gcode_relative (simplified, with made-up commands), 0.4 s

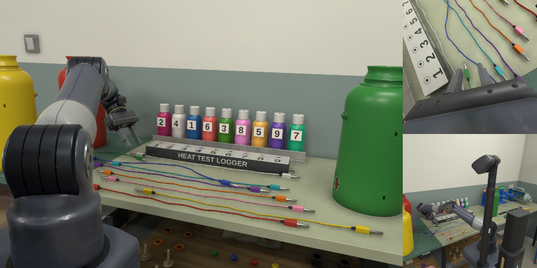R 614 191 66, -19 -59 -78, -95 30 0, 36. Base. Camera -302 -375 375, 92 31 -25, 33 -94 2

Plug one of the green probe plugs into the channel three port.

G91 G1 X3.5 Y-1.8 Z-3.9 A0.4 B0.1 C0.0 S36.4
